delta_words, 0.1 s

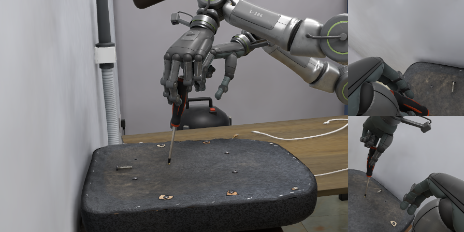R 84 298 1537, -33 87 -37, -78 -47 -42, 44, tips 18 24 148, 28 86 149, 8 86 149, -12 48 79, -26 47 71. L -1 265 1297, -9 99 -5, 50 9 86, 20, tips 15 -36 147, 28 -73 149, 7 -76 149, -12 -51 67, -26 -50 61. Camera 672, -1 23 97, 100 4 0

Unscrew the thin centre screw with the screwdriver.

R down 1 tipaway 0 open 1t500500500m500501499r500500499l500500500 L right 3 down 6 away 3 ccw 7 close 15t509475491i498512496m500513495r500500500l500500500
